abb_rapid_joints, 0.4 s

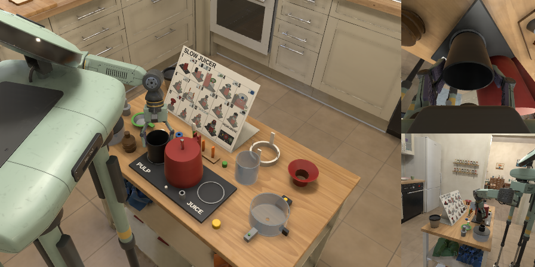R joints -50 105 91 134 59 76 84, 473 -128 94, -33 -11 -94, 30 -95 0, 89. Torso joints 618. Base. Camera -441 -549 1100, 69 19 -70, 26 -97 -1
MoveAbsJ [-50.3,105.4,91.2,134.3,59.3,75.5,84.1], vmax, fine, tool0;
g_MoveTo 88.9;
Set_torso [617.6];
Set_base [0.0,0.0,0.0];

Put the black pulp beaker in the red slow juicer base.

MoveAbsJ [-50.0,105.0,92.3,134.4,60.4,75.0,84.0], vmax, fine, tool0;
g_MoveTo 79.9;
Set_base [0.0,0.2,0.0];
